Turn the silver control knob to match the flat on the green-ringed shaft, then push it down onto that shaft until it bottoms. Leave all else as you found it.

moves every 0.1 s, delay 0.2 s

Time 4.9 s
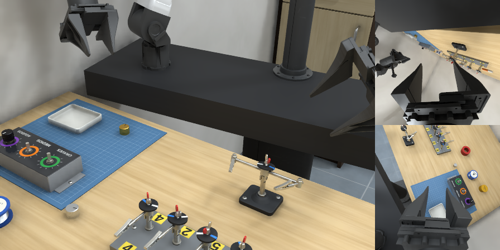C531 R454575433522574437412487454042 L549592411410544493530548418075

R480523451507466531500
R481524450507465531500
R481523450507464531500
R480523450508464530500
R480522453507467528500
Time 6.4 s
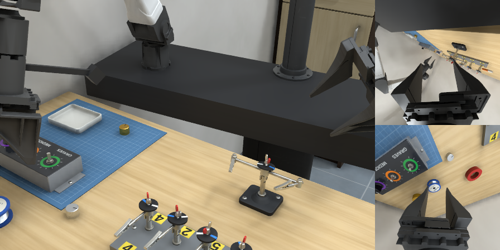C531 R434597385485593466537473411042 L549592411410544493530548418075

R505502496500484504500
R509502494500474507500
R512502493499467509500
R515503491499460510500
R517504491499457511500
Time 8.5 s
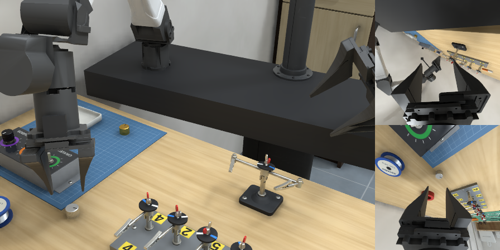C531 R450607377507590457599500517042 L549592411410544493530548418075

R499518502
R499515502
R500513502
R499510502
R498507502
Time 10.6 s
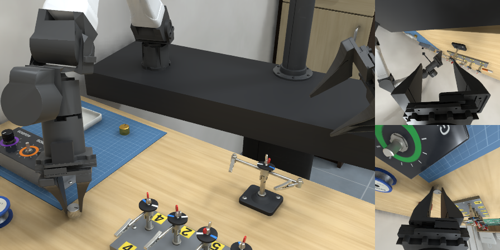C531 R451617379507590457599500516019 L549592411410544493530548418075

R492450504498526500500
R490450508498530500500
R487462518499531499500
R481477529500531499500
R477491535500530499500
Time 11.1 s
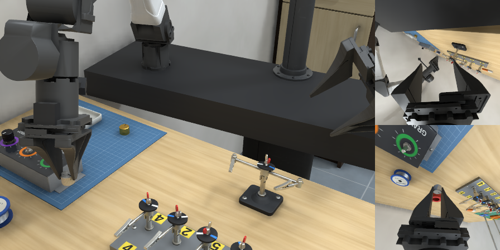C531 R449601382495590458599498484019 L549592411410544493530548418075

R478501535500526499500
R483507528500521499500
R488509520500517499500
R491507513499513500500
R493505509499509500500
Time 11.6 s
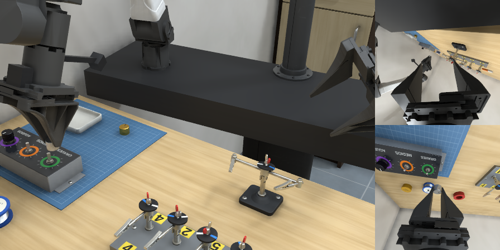C531 R440598396479591464582497443019 L549592411410544493530548418075

R496503505499505500500
R498500502
R499498501499501501500
R498498500
hold
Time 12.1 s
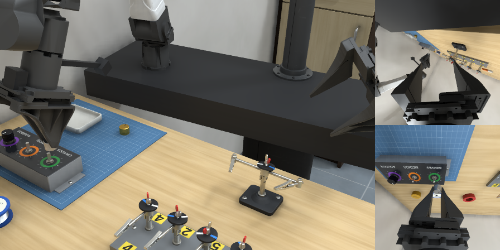C531 R438601400476591467574496433019 L549592411410544493530548418075

R498500501
R497502503499499501500
R496504504
R495504503499498501500
R496502501
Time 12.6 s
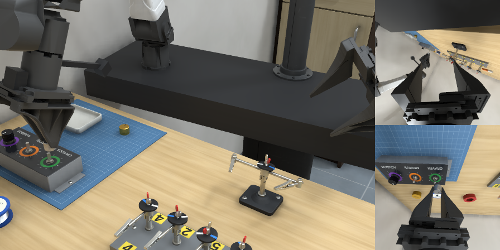C531 R437602401475591467575496434019 L549592411410544493530548418075

R497501501
R498504501
R499507501500500500500
R500507500
R500507500
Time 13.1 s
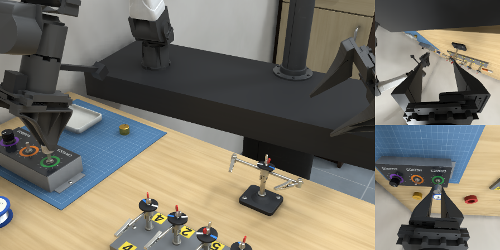C531 R436603402475591466575496434019 L549592411410544493530548418075

R500508503501500499500
R502509504502499499500
R502508504
R502507505503500499500
hold
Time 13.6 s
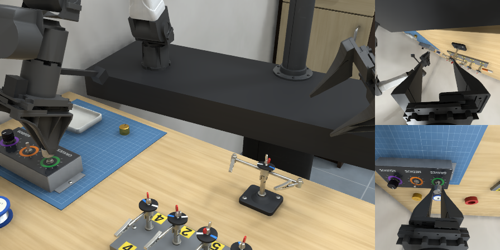C531 R436605401475590466576496435019 L549592411410544493530548418075

R501507505
hold
R502510504
R502514504
R502518503
R501522503503500498500
R501526502
R503529501
R501532501
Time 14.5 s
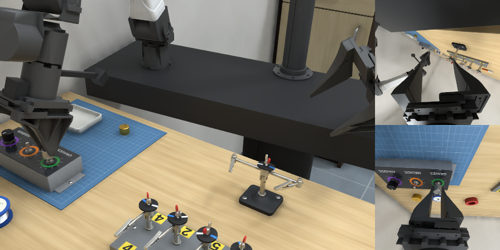C531 R436607401475591466576496435019 L549592411410544493530548418075

R501534501
R502533501503500498500
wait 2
R501522500502500499500
R501514500501500499500
R500507500
R501500500500500500500
R501496500
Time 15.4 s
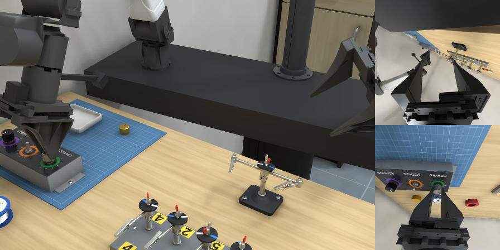C531 R436608401475591466576497435019 L549592411410544493530548418075

R499493500
R499492500499500500500
hold
hold
R500493500499500500531
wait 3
R501495500500500500500
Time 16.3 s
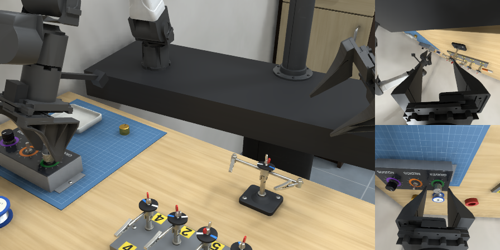C531 R435607401475591466576496435050 L549592411410544493530548418075

hold
R499493500
R499485500
R500476500
R502468504
R505464509
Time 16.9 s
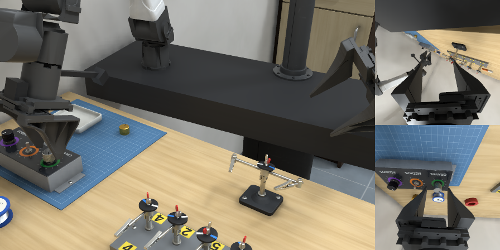C531 R436605402475591467576497435050 L549592411410544492530548418075

R506468514
R507474516
R508479516
R507481516
R505488511
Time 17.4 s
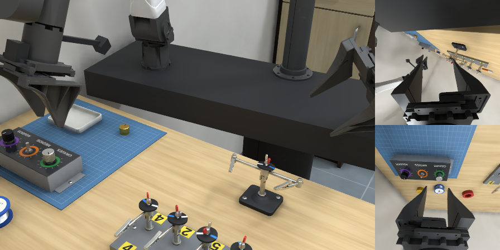C531 R438592406475591466576497435050 L549592411410544493530548418075

R503495506
hold
hold
R501499501
hold
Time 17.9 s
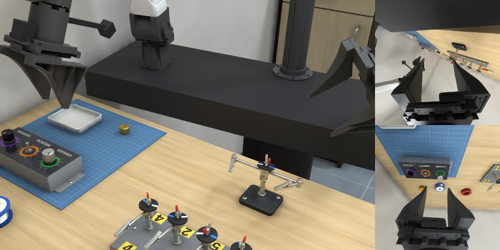C531 R439587410475591466576496435050 L549592411410544493530548418075

hold
hold
hold
hold
hold
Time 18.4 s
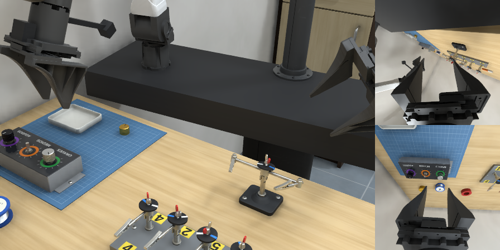C531 R439587410475591466576496435050 L549592411410544493530548418075

hold
hold
hold
hold
hold
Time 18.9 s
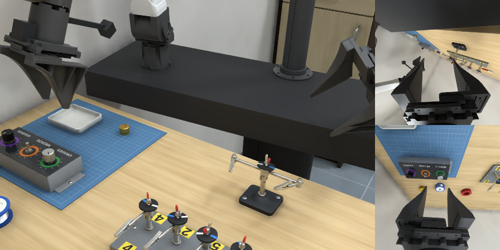C531 R439587410475591466576496435050 L549592411410544493530548418075

done
